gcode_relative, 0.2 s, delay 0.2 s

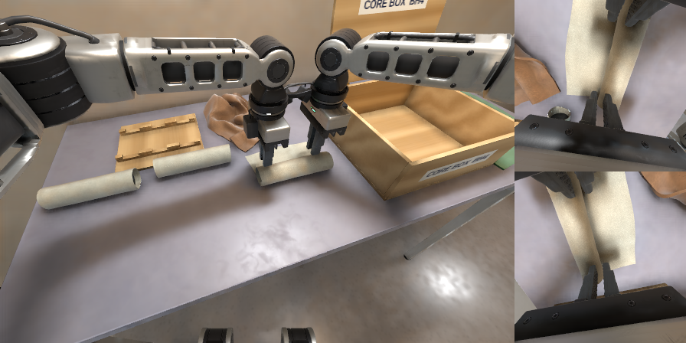R 499 -136 54, 0 0 -100, 95 30 0, 12. L 463 -20 54, 0 0 -100, -95 -30 0, 12. Base. Head 0 49. Camera 118 0 399, 66 0 -75, 0 -100 0

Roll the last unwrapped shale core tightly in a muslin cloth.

T1 G91 G1 X0.9 Y0.1 Z0.4 A0.0 B0.0 C0.0 S12.0
T2 G91 G1 X0.4 Y0.1 Z0.1 A0.0 B0.0 C0.0 S12.2
